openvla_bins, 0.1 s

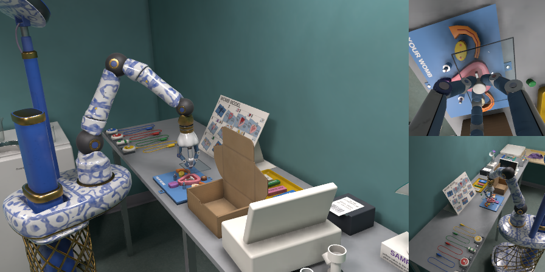R -62 120 1697, 7 94 34, 95 5 -31, 10, tips 0 -9 146, 13 8 146, -12 7 146. Base. Camera 1657, -5 -94 -34

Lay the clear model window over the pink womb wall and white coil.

121 133 121 128 128 128 0 128 128 128 128 128 128 128 128 128 128 128 128
